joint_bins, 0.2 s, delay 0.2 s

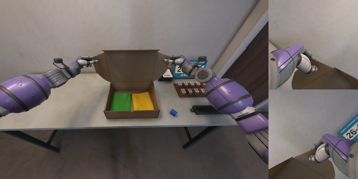R joints 54 43 -31 85 83 -18 55, 656 -191 1102, 41 90 -14, 91 -42 0, 3, tips 15 36 126, 25 54 127, 6 54 126, -10 40 66. L joints 69 58 -62 87 15 1 141, 647 224 1100, 45 -88 -14, -89 -46 0, 1, tips 15 -36 125, 24 -52 126, 7 -53 126, -10 -40 66. Torso joints 491. Base. Head 0 46. Camera 133 0 1385, 70 0 -72, 0 -100 0

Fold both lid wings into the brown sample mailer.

123 129 130 137 96 130 158 0 129 137 124 127 126 127 128 124 127 128 128 127 118 128 139 135 126 121 126 1 128 129 128 128 128 128 128 128 128 128 128 126 128 128 128 128 128 128
